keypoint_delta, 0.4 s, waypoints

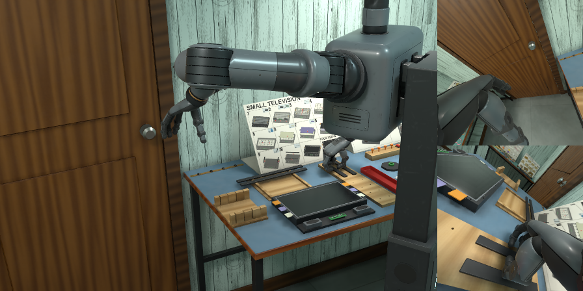R 423 954 1944, 0 100 0, -98 0 -22, 9, tips 18 28 107, 25 64 109, 6 44 75, -13 40 67. L -123 581 1464, -1 100 -1, 81 0 -59, 96, tips 17 13 122, 29 -106 123, 6 -107 125, -18 -107 121. Base. Camera 968, -2 39 92, 100 5 0

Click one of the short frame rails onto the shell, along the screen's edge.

R500499500496500499505500501t500504500i500496500m500501500r500500500 L500500500 B500500500
